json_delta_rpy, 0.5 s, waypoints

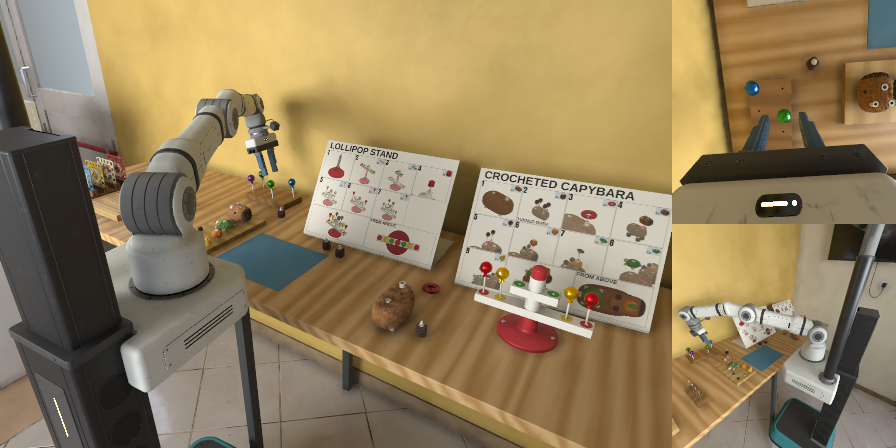R 742 275 128, -2 -28 -96, -100 7 1, 42. Base. Camera -457 -675 631, 79 45 -43, 49 -87 -1

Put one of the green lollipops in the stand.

{"arm": {"position": {"x": 0.4, "y": -1.3, "z": -46.5}, "rotation": {"roll": -0.4, "pitch": -0.1, "yaw": 0.0}}, "base": {"forward": -0.1, "left": 0.0, "turn_left": 0.0}}
